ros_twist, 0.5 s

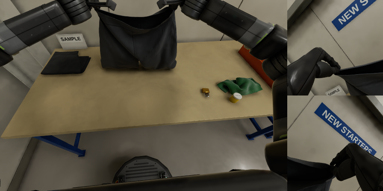R 715 -188 400, 71 0 -70, 70 0 71, 0, tips 15 35 122, 20 46 124, 3 43 124, -13 47 121, -28 49 109. L 713 143 399, 71 1 -70, -70 -1 -71, 0, tips 14 -43 125, 22 -49 125, 9 -52 127, -13 -47 121, -27 -49 109. Base. Head -5 52. Camera 85 -7 585, 58 -5 -81, -9 -100 0

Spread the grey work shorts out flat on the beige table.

right_twist: {linear: {x: -0.160, y: -0.001, z: -0.166}, angular: {x: 0.00, y: 0.31, z: 0.00}}
right_gripper: {position: 0.000}
right_thumb: {thumb_x: 0.000, thumb_y: 0.000, thumb_z: 0.000}
right_index: {index_x: 0.000, index_y: 0.000, index_z: 0.000}
right_middle: {middle_x: 0.000, middle_y: 0.000, middle_z: 0.000}
right_ring: {ring_x: 0.000, ring_y: 0.000, ring_z: 0.000}
right_little: {little_x: 0.000, little_y: 0.000, little_z: 0.000}
left_twist: {linear: {x: -0.161, y: 0.000, z: -0.166}, angular: {x: 0.00, y: 0.31, z: 0.00}}
left_gripper: {position: 0.001}
left_thumb: {thumb_x: 0.000, thumb_y: 0.000, thumb_z: 0.000}
left_index: {index_x: 0.000, index_y: 0.000, index_z: 0.000}
left_middle: {middle_x: 0.000, middle_y: 0.000, middle_z: 0.000}
left_ring: {ring_x: 0.000, ring_y: 0.000, ring_z: 0.000}
left_little: {little_x: 0.000, little_y: 0.000, little_z: 0.000}
cmd_vel: {linear: {x: 0.000, y: 0.000}, angular: {z: 0.000}}
head: {pan: 0.00, tilt: 0.00}
